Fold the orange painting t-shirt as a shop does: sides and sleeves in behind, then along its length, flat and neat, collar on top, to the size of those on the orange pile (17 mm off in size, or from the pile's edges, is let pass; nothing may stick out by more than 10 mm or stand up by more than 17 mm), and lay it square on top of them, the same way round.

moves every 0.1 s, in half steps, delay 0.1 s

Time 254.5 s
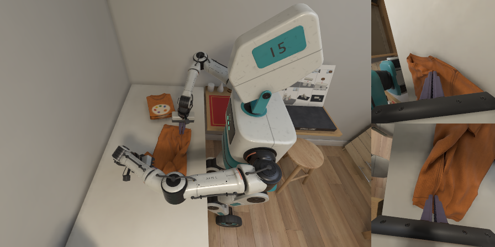C550 R495719421493600499400493495002e524631490 L470717348557582500418557504002e491644306

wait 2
R501498499
R503496500
R503492500
R504488501e503488500
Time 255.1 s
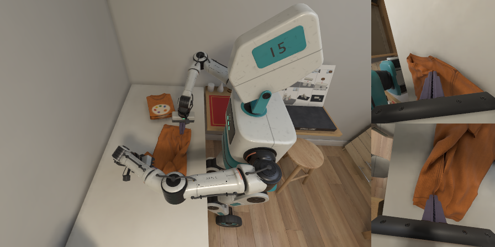C550 R496718421493600499400493495002e524631490 L470717348557582500418557504002e491644306

R507484501e504484501
R508482499
R508480499500500497500
R507480501501502493500
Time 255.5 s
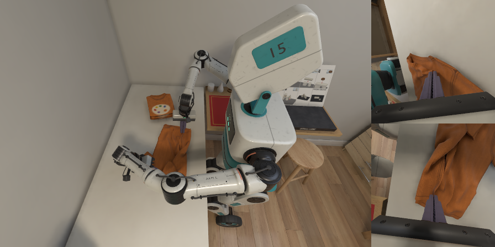C550 R497714421493600499400493495002e525628490 L470716348557582500418557504002e491644306

R507482501501502490500
R507484501499502489500
R506488502499502489500
R504492501501502490500
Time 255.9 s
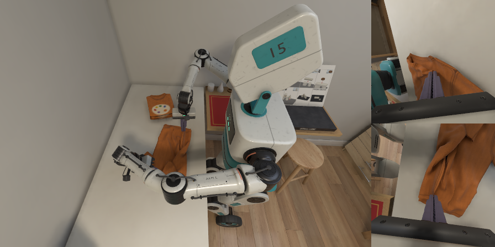C550 R499711421499600500400499496002e525627490 L470717348557582500418557504002e491644306

R504496501
hold
R500500500
hold
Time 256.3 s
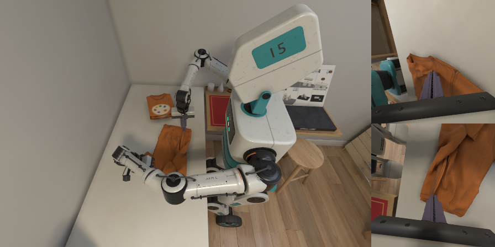C550 R499710421504600500400504497002e524626489 L470716348557582500418557504002e491644306

L500498500
R500494500 L504486498500500503500e499480489
R499488501 L507472498500500506500
R497482503 L510464495499500507500
R496480502500500503500 L508460494499498507500
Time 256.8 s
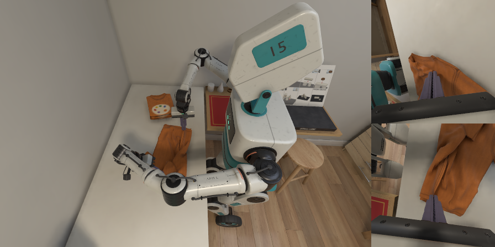C550 R499708421504600500400504497002e525625490 L471712348555584500416555504002e492639301

R494476500500502503500 L508454494499498507500
R494474500 L510450495501500508500
R490472502500502503500 L510448495499500510500
R489468501 L507444493499498513500e511456472
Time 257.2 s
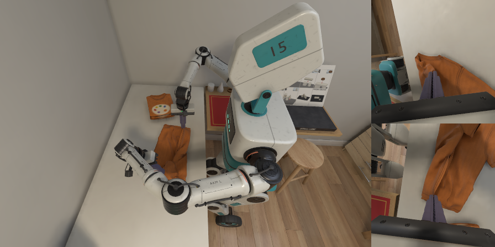C550 R498703422502600500400502498002e526623490 L473703347549587500413549503002e493634295

R489462501500500503500 L504440493501498514500
R486456501500500503500 L501436493500498516500
R482452500502502504500 L498432493498498517500
R476448500500502506500e505468494 L497432492498498520500
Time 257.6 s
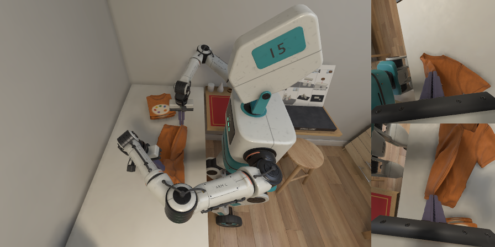C550 R495695422500600500400500498002e527620490 L474690345539592500408539501002e497624289

R473442500499502507500e505472494 L495430490500500524500
R467436501501502508500e504474493 L495428490502500525500
R465434501501500508500e502472489 L494426492500498527500
R462430501501500508500 L491424492499496526500
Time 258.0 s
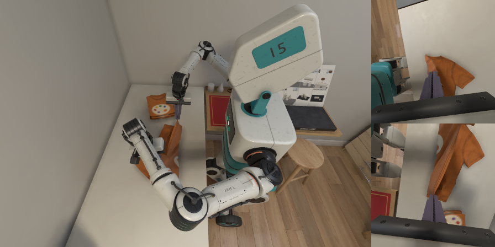C550 R488680422493600500400493500002e528613488 L473672343519598500402519500002e504612281

R459428501501500511500 L488422492499498526500e529456486
R457428500499500513500 L487422491499498528500e530458484
R457426500501502514500 L484420491499498528500e528462487
R457424500501500514500 L481420491500498527500e525464493
